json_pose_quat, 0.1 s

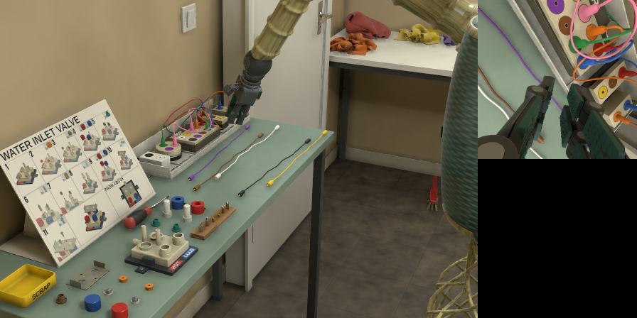R 912 -345 97, 43 -18 -89, 55 -72 41, 20. Base. Camera -24 1583 906, 39 -82 -41, -90 -43 0
{"arm": {"position": [0.912, -0.345, 0.097], "rotation": [0.162, 0.912, 0.335, 0.175], "gripper": 0.020}, "base": [0.000, 0.000, 0.000]}

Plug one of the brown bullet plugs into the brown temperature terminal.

{"arm": {"position": [0.898, -0.358, 0.090], "rotation": [0.126, 0.882, 0.438, 0.119]}}
